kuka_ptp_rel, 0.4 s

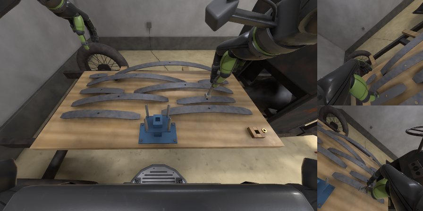R joints 117 49 -68 133 94 -107 85, 339 -162 272, 1 -1 -100, 100 -5 1, 0, tips 15 37 125, 16 56 126, 6 45 64, -10 43 57, -22 42 51. L joints 116 48 -90 83 84 -82 36, 574 278 282, 0 0 -100, -100 -1 0, 63, tips 15 -8 124, 24 -86 125, 6 -86 125, -10 -40 66, -21 -39 60. Torso joints 306. Base. Head 0 52. Camera 97 0 468, 61 0 -79, 0 -100 0

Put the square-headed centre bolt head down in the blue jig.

R: PTP_REL {A1 14.68, A2 -18.69, A3 -11.98, A4 -3.47, A5 5.54, A6 6.66, A7 16.92}
L: PTP_REL {A1 0.05, A2 -0.09, A3 0.02, A4 -0.17, A5 0.04, A6 -0.06, A7 -0.08}
SET_torso({t1 -0.8})
